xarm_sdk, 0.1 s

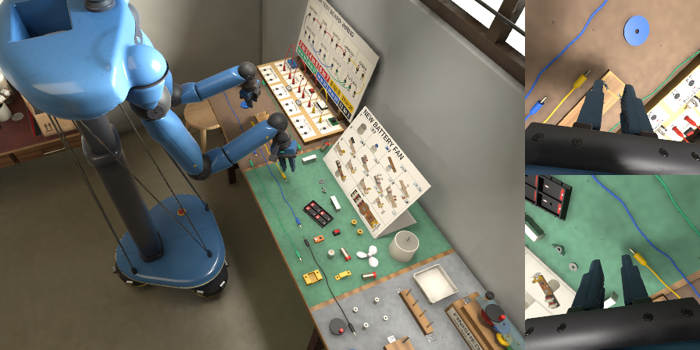R 522 -235 108, 16 -22 -96, -79 55 -26, 25. L 521 172 108, 16 22 -96, 79 56 26, 25. Base. Camera 57 -1100 1339, 23 56 -80, 93 -37 0
right.set_servo_cartesian([521.7, -235.2, 107.6, -165.1, -4.8, -126.2])
right.set_gripper_position(229)
left.set_servo_cartesian([521.2, 171.7, 107.8, 165.1, -4.8, 126.6])
left.set_gripper_position(229)
base.move(0.0, 0.0, 0.0)

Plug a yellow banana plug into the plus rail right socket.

right.set_servo_cartesian([522.3, -234.3, 107.2, -165.1, -4.8, -126.3])
left.set_servo_cartesian([519.9, 170.0, 106.4, 165.0, -6.6, 125.6])
base.move(0.3, 0.2, 0.0)
